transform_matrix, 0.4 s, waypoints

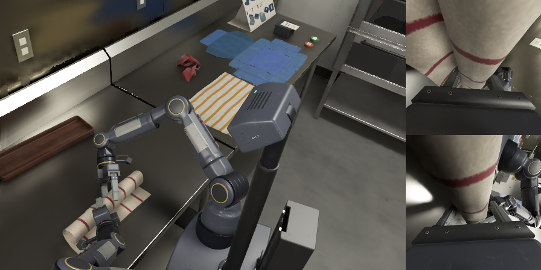R 451 -71 58, -50 73 -46, -54 15 83, 80. L 460 -30 55, 55 -75 -37, 42 -12 90, 59. Base. Camera 5 654 1160, 15 -73 -67, -94 -31 12
right matrix: -0.677 -0.541 -0.500 0.451 -0.662 0.150 0.734 -0.071 -0.322 0.828 -0.460 0.058; gripper: 0.080
left matrix: 0.717 0.424 0.554 0.460 0.652 -0.125 -0.748 -0.030 -0.248 0.897 -0.366 0.055; gripper: 0.059
base: 0.000 0.000 0.000

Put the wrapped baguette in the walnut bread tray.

right matrix: -0.686 -0.515 -0.513 0.450 -0.659 0.142 0.739 -0.071 -0.308 0.845 -0.437 0.057; gripper: 0.074
left matrix: 0.723 0.400 0.564 0.460 0.649 -0.111 -0.753 -0.030 -0.238 0.910 -0.340 0.056; gripper: 0.056
